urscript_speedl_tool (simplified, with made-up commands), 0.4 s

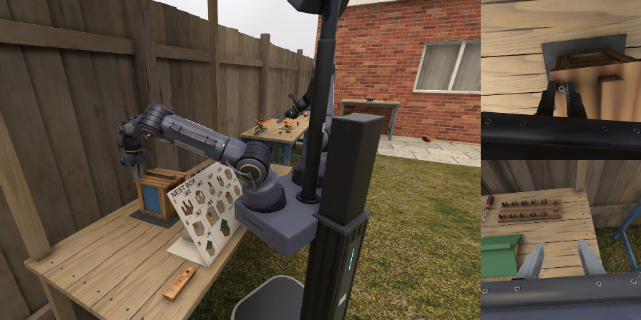R 254 272 1442, -69 64 34, 44 0 90, 50. L -471 442 952, 0 100 1, 57 -1 82, 15. Base. Camera 641, 0 35 94, 100 0 0

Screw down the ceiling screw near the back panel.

right: speedl(in_tool([0.000, 0.000, 0.000, 0.00, 0.00, 0.00]), a=5)
right: rq_move(139)
left: speedl(in_tool([0.000, 0.001, 0.002, 0.00, 0.00, 0.00]), a=5)
left: rq_move(220)
set_base([0.000, 0.000, 0.000])
